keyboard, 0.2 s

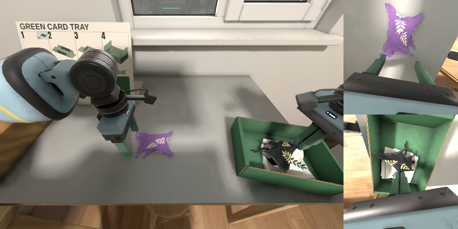R 325 283 174, 0 100 0, -15 0 99, 2. L -120 328 216, 9 99 -4, -1 -4 -100, 78. Base. Head 0 46. Camera 1148, 0 72 70, 100 0 0

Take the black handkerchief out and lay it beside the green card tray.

R> a1 r3 x2
